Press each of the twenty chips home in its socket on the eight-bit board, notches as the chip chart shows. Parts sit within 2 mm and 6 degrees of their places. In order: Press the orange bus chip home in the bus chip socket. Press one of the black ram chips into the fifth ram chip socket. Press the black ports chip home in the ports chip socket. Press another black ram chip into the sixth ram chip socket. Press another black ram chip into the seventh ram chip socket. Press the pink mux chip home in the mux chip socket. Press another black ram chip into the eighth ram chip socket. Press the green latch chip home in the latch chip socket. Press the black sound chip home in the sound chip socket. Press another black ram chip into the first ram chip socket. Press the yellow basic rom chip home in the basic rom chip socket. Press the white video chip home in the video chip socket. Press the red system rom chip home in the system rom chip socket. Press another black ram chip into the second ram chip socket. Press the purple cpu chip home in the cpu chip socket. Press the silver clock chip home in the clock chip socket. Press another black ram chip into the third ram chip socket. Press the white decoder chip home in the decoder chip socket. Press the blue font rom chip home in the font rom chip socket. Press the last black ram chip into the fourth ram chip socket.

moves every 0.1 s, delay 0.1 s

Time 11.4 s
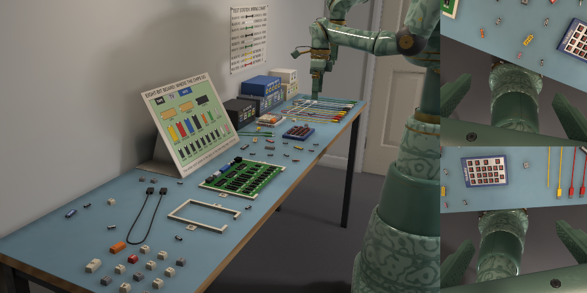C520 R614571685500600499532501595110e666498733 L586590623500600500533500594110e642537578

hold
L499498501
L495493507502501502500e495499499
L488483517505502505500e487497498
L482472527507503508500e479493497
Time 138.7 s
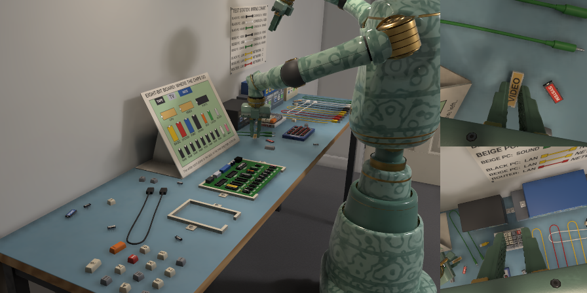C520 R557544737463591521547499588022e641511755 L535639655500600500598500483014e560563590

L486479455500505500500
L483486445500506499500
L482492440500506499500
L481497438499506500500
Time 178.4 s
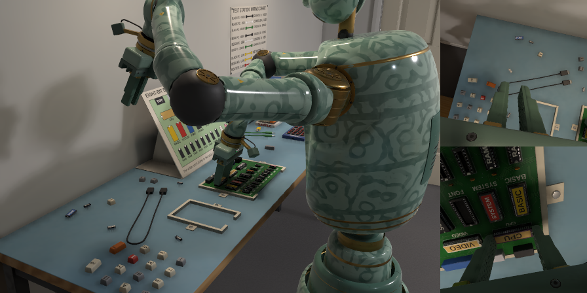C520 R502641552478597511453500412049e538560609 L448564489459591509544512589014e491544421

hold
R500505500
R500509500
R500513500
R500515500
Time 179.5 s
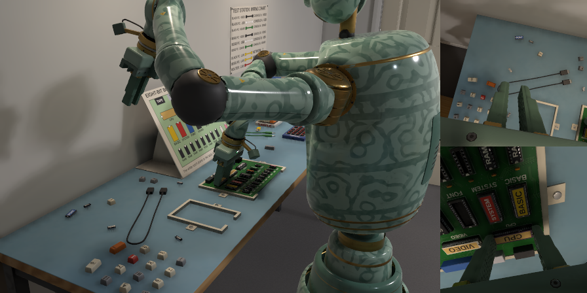C520 R502642552477597512453500412049e538561609 L448564489458591509544512589014e491544421

R500501500499500498507
R500498499
R501491499500500500500
R500485500
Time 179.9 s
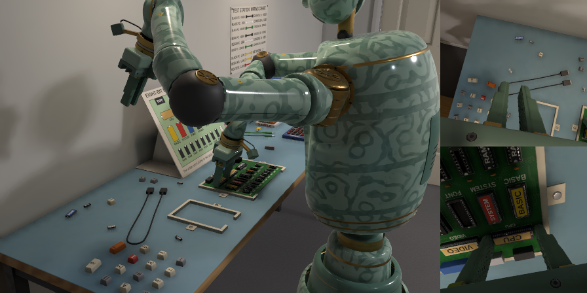C520 R501642552479597511453500412056e538561609 L447564489459591509544512589014e491544421

R495479501500499499500
R488476501499499497462
R475478503498498495500
R463484505497497493500
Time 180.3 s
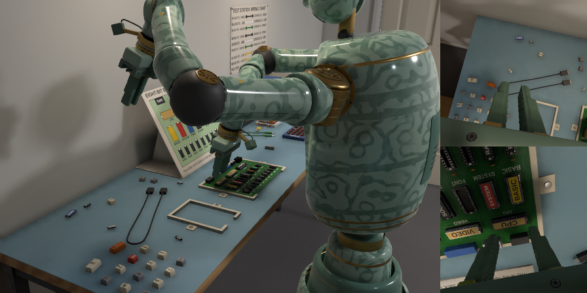C520 R499634552480597511454500411026e538556609 L448564489459591509544512589014e491544421

R453492506496497493500
R450499506496497493500
R455506505497497494500
R463511504497498495500
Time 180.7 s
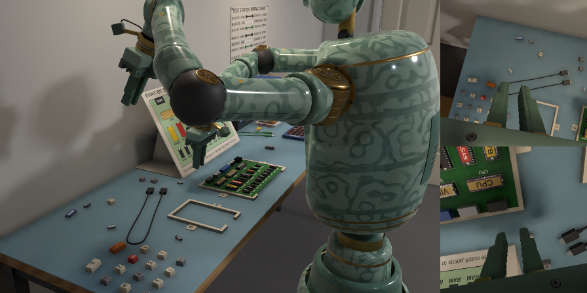C520 R481630554490599505457501410018e535556602 L448564489459591508544512589014e491544421

R476515503498498497500
R488515501498498498500
R496510501
R500504500500500500500
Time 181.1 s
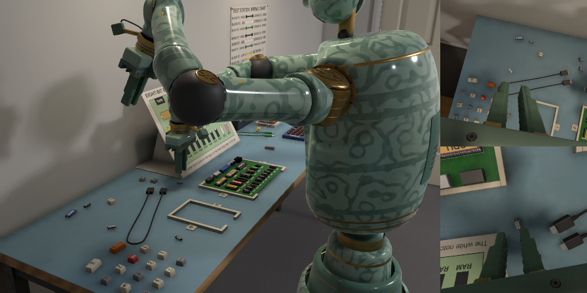C520 R470635555497600501460500408018e532562591 L448564489459591509544512589014e491544422

hold
hold
R500505499
R499511497
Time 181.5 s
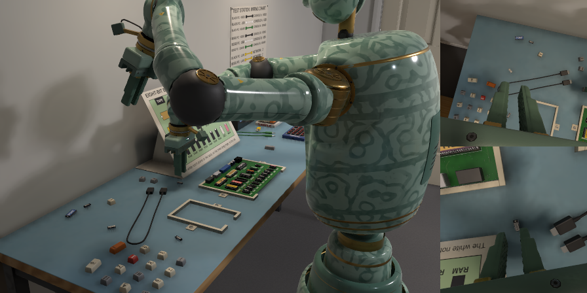C520 R470636555497600501460500408018e532563590 L448564489459591509544512589014e491544421

R499514496500499500500
R499513497
R500510499
R500508499
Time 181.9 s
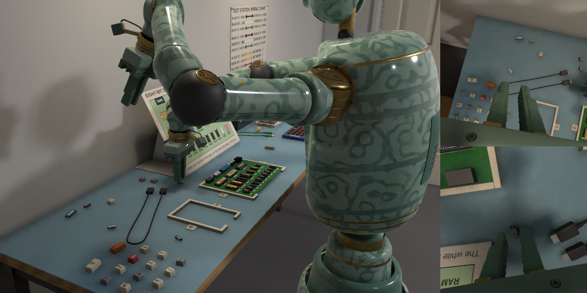C520 R469642554497600501461500408018e532567587 L448564489459591509544512589014e491544421

R500505499
R501503500
hold
hold
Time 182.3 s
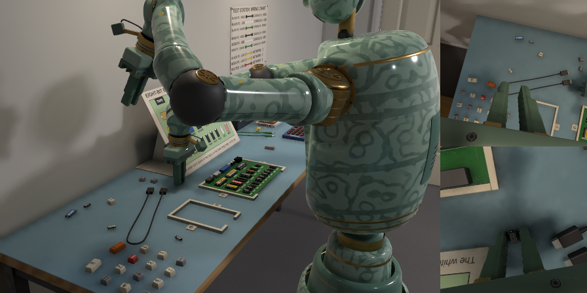C520 R469644554497600501461500408018e532568586 L448564489459591509544512589014e491544421

R500500500
R500500499500500500482
hold
hold
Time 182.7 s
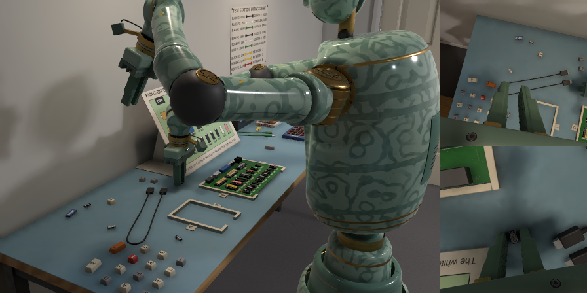C520 R469644554497600501461500408009e532568586 L448564489459591509544512589014e491544421

hold
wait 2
R500493501
R501485501500498500500
R504479502500489500500
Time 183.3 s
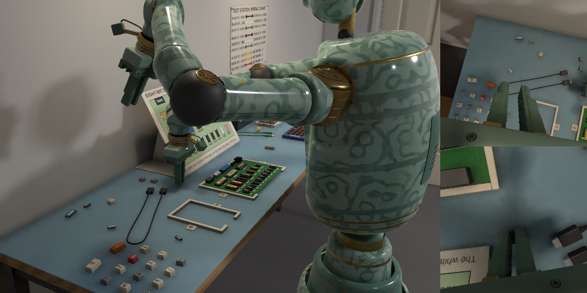C520 R469643554497600501461500408007e532568586 L448564489459591509544512589014e491544421

R509477503501478499500
R518477508501466499500
R528480513500458498500
R535485517500454497500
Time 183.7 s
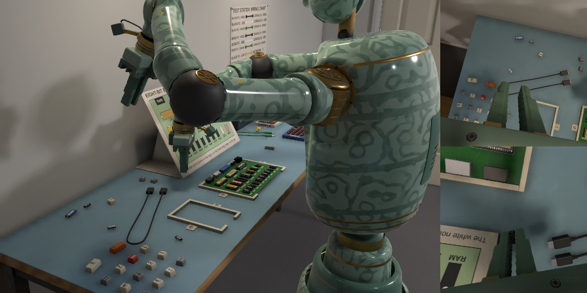C520 R474634556497600501497501400007e533560594 L448564489459591509544512589014e491544421

R539490519501452497500
R542494520501452498500
R542497520500452498500
R542499520500452497500
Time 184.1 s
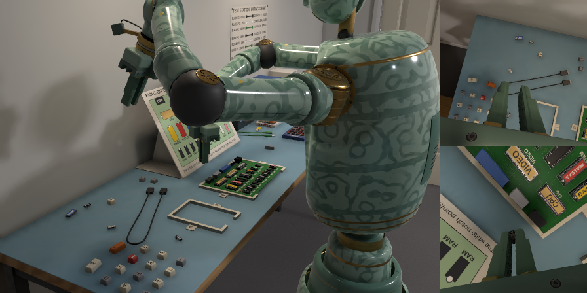C520 R490630565498600501561502421007e538552611 L448564489459591509544512589014e491544421

R542500520500452497500
R542500520500452498500
R542500520499452498500
R542501520499452498500
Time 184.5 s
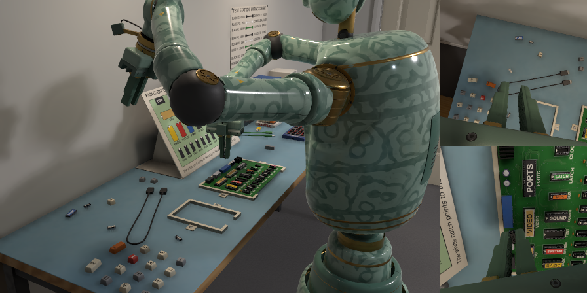C520 R507630573499600500598501478007e547546624 L448564489459591509544512589014e491544421

R541503520499452498500
R541505520499452498500
R540509519499453498500
R533514516499456499500
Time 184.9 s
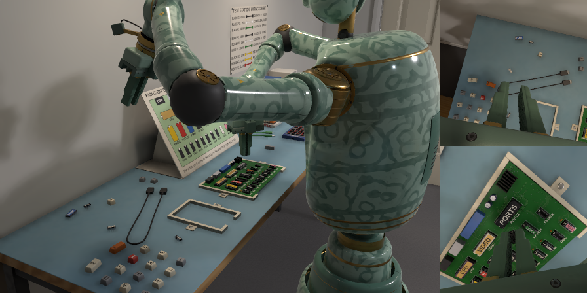C520 R524631582502600498589499546007e558542634 L448564489459591509544512589014e491544421

R525517512499461499500
R515517507500468499500
R508514504500476500500
R503508501500487500500
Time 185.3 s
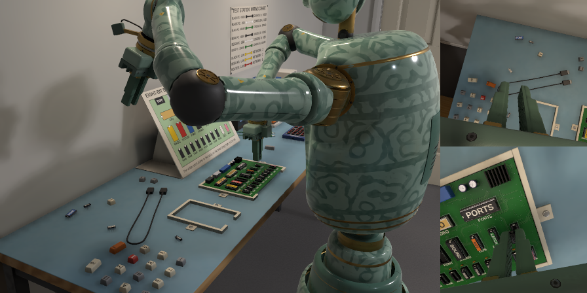C520 R532638586503600499554500584007e563542638 L448564489459591509544512589014e491544421

R501503500500495500500
hold
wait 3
R501501500
R502503500500501500500
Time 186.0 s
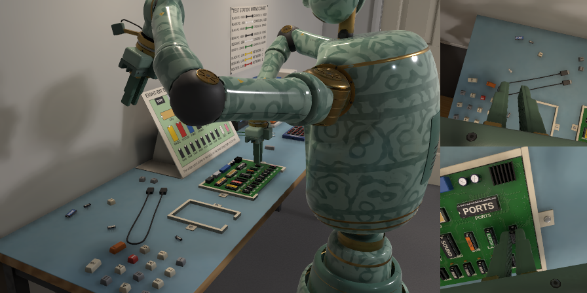C520 R533639587503600499547500588007e562542638 L448564489459591509544512589014e491544421

R502505500
R501505499
R500504499
R500503500
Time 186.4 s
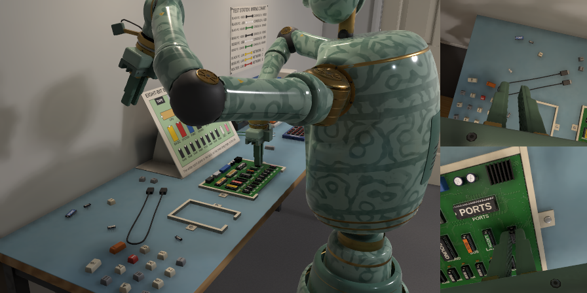C520 R533641586503600499548500588007e562544638 L448564489459591509544512589014e491544421

hold
hold
hold
R500503500
R501507500
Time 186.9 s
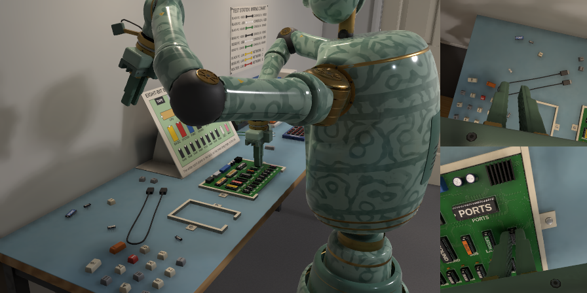C520 R533642586503600499548500588007e561544638 L448564489459591509544512589014e491544421

R501510500
R501512500e499513501
R501512500
hold
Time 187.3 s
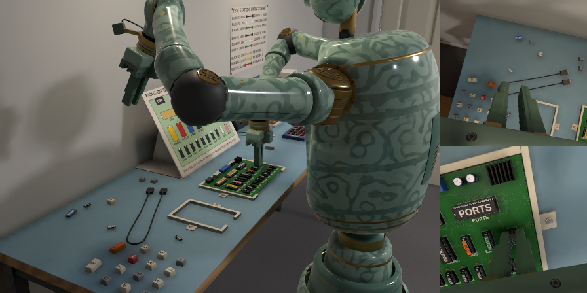C520 R533642586502600499547500588007e562545638 L448564489459591509544512589014e491544422

hold
R501507500
R501502500499500499510
R501501500499500499507
hold
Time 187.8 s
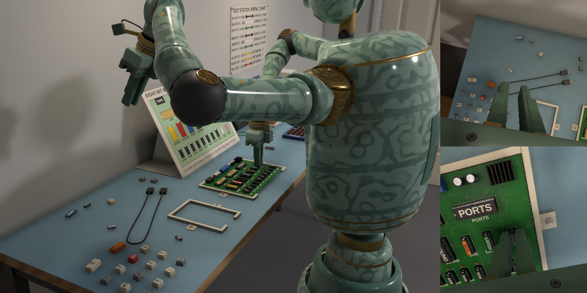C520 R533642586502600499547500588008e562545639 L448564489459591509544512589014e491544421

hold
R500498500
R500492500
R500485500
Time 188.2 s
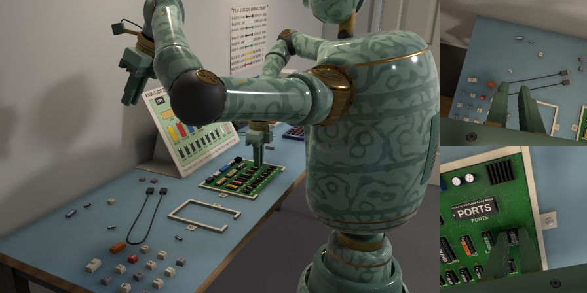C520 R533642586503600498547500588014e562546639 L448564489459591509544512589014e491544421

R501474499
R501466499
R500467500
R501476500
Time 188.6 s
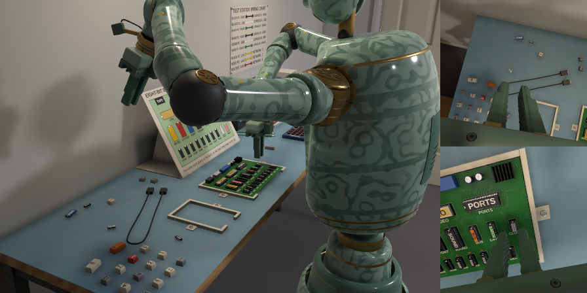C520 R533632586502600498547500588014e565539639 L448564489459591509544512589014e491544422

R500487500
hold
hold
hold
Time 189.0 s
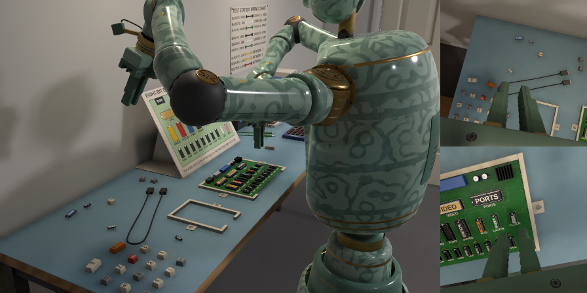C520 R533626587503600498547500588014e567535640 L448564489459591509544512589014e491544421

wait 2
R497495506501500501500
R488484522504501504500e514492506
R478467543508502508500e528486511
R474449563511503512500e543484515
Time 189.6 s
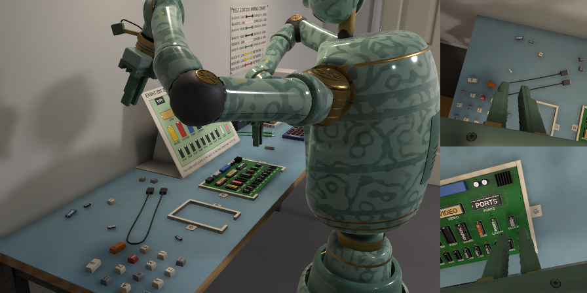C520 R531623590501600501548499588014e569533641 L448564489459591509544512589014e491544421

R477432578513504514500e557481516
R488420586514506514500e564485514
R503415585512508513500e567491510
R517419575509509511500e564500507
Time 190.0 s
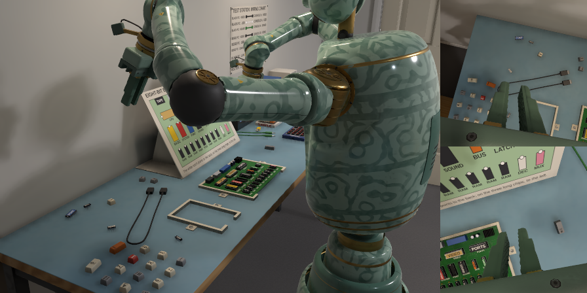C520 R521597620482597517553495585014e591527647 L448564489459591509544512589014e491544421

R526431562507508509500e555507504
R528446547504507507500e544510502
R523465530502505505500
R514482515
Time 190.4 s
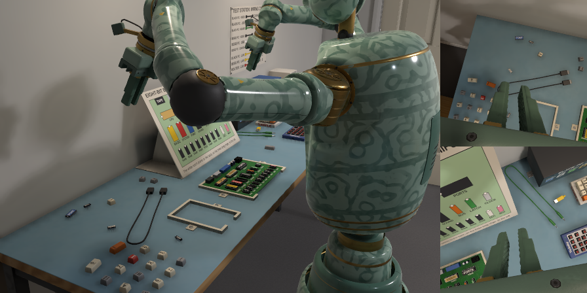C520 R529569647471592528563496578014e615529650 L448564489459591509544512589014e491544421

R505494505
hold
hold
hold
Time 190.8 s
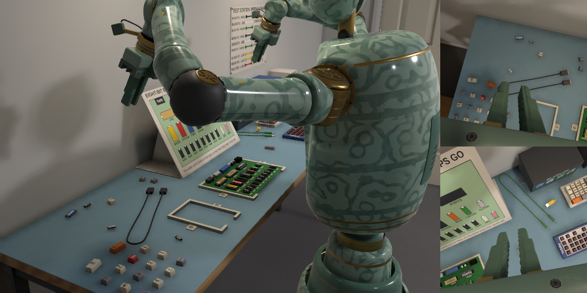C520 R533564651470591529564497576014e619530650 L448564489459591509544512589014e491544421

L505510497499501498504
L510522494498502496500
L514534491497504494500
L517542490496505493500
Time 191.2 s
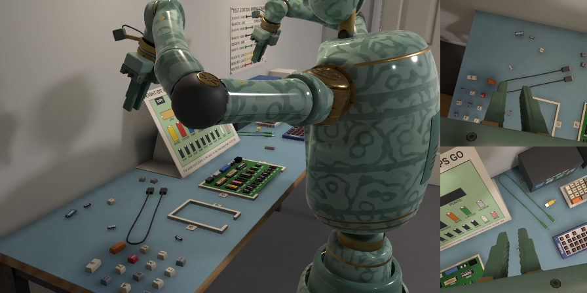C520 R533564651470591529565497576014e618530650 L450569488461592508546512588018e492545420

L521551489496505492500
L523555487496505492500
L524556486497505491500
L524556487497505491500
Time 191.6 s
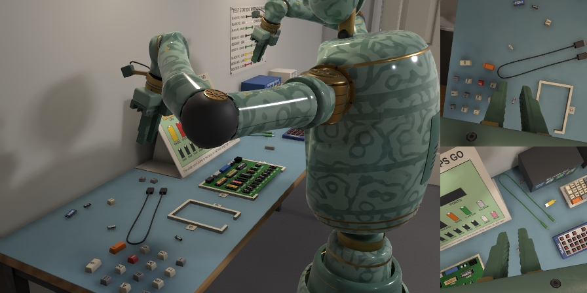C520 R533564651470591529565497576014e618530650 L458589484472596505553511584018e497551414

L523557487497506491500
L523557487497506492500
L521557488497505492500
L519556490498505491500
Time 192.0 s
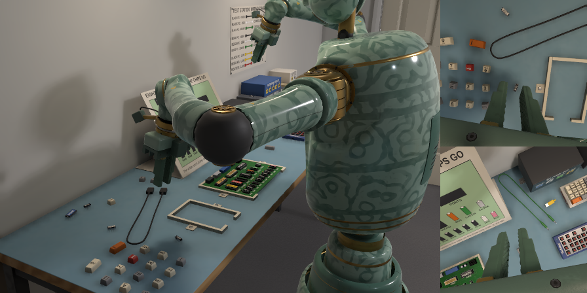C520 R533564651470591529565497576014e618530650 L468613478484599503561507579018e502556409

L516552492498505492500
L512545494498505493500
L508534496498504494500
L504523498499503496500
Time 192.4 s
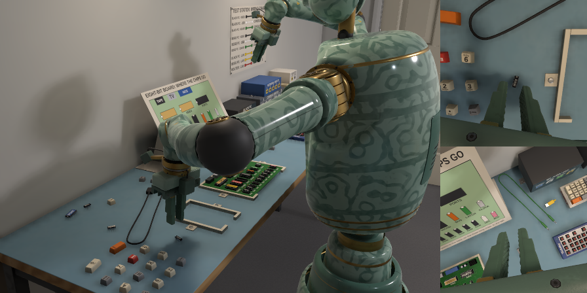C520 R533564651470591529565497576014e618530650 L474635475496600500567502574018e502561409

L502512499500501498500
hold
hold
hold
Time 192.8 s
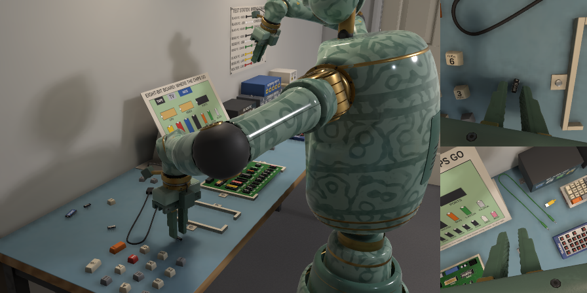C520 R533564651470591529565496576014e618530650 L476641474500600500568500573018e501563411

L501504501
L501508501
L501508500
L500506500
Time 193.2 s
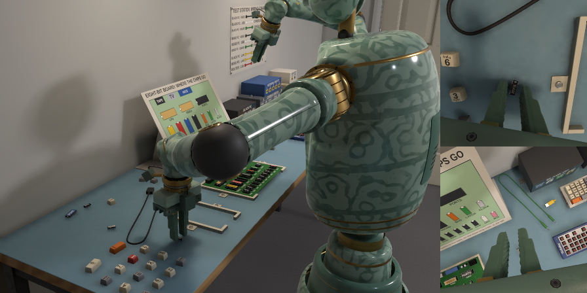C520 R533564651470591529565496576014e618530650 L476644474500600500568500573018e500563411

hold
hold
hold
L500499500500500500482
hold
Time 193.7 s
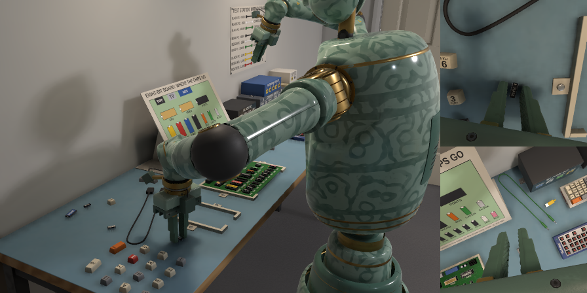C520 R533564651470591529565496576014e618530650 L476645475500600500568500573018e500564412

hold
L501500499
hold
hold
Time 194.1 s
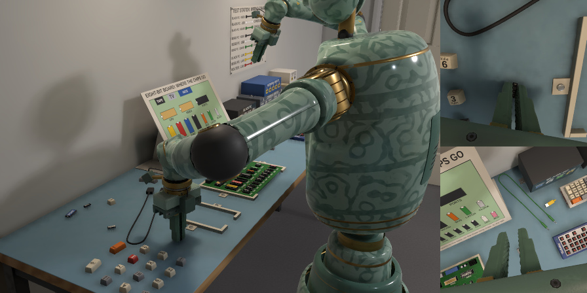C520 R533564651470591529565496576014e618530650 L476645475500600500568500573006e500564411

L500500500
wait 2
L500493500
L501485501
L504476505500499500500
L509472512500497500500
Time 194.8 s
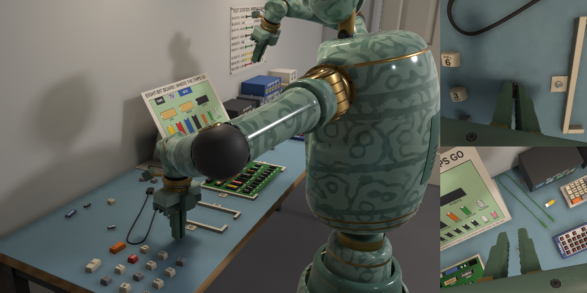C520 R533564651470591529565496576014e618530650 L476642475500600500568500573006e500563411

L518474524500496500500e489495510
L527479536500496500500
L532487544500496500500
L536493548500496499500
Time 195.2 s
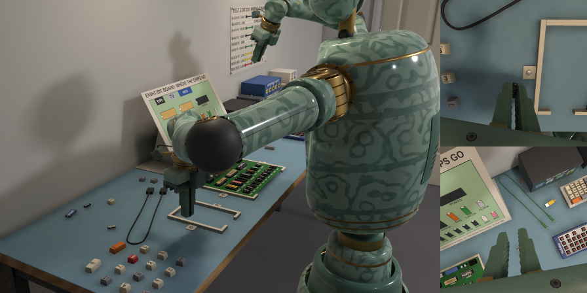C520 R533564651470591529565496576014e619530650 L482631484499600500565501576006e496561415

L537496550501495499500
L537499549501495499500
L537500550501495499500
L537500550501495500500
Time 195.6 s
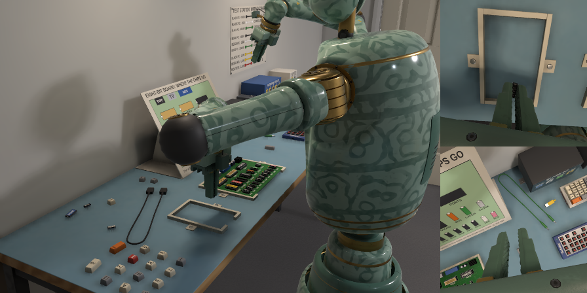C520 R533564651470591529565496576014e618530650 L497630505500600499560500580006e483565435

L538499551501495500500
L538500550501495499500
L537502550501495499500
L536506549501495499500
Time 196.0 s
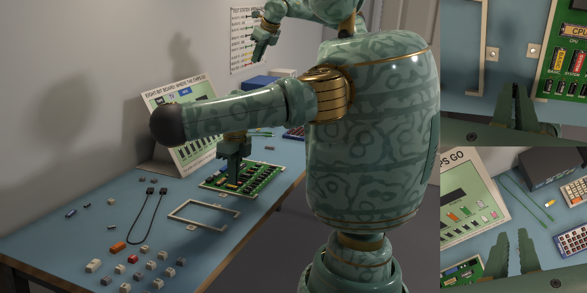C520 R533564651470591529565496576014e618530650 L512630526499600499554501584006e475567464

L532512543501496499500
L525518533501496499500
L515520520
L507518510501498500500
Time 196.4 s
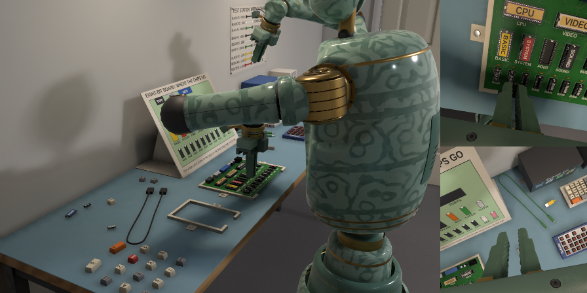C520 R533564651470591529565496576014e618530650 L524635543500600499549501587006e478570489

L502511503
L500504501500499500500
hold
hold
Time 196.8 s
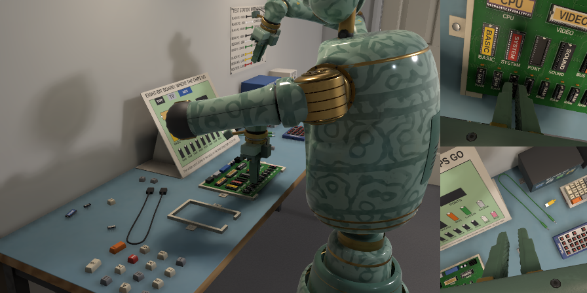C520 R533564651470591529565496576014e618530650 L526640546500600500547500588006e480574492

L498502499
L497505499
L498505499
L500504500
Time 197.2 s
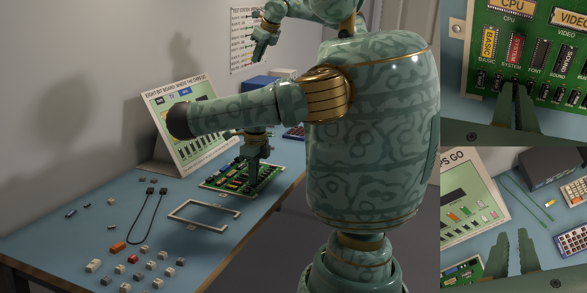C520 R533564651470591529565497576014e619530650 L525641546500600500547500588006e480575491

L500504500
L500503500
hold
hold
